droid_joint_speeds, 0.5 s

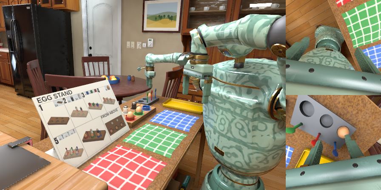R joints 69 117 -73 66 142 -100 -14, 190 -767 911, 1 1 -100, -9 -100 -1, 54. L joints 148 17 -92 112 164 -103 125, 348 13 1063, 0 0 -100, 0 -100 0, 110. Torso joints 192. Base. Camera 788 571 1252, -37 -89 -28, -93 37 4

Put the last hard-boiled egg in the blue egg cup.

[0.19, -0.17, -0.45, -0.28, -0.05, 0.30, -0.36, 0.51, 0.00, 0.00, 0.00, 0.00, 0.00, 0.00, 0.00, 0.00, 0.000, 0.000, 0.000, 0.000]
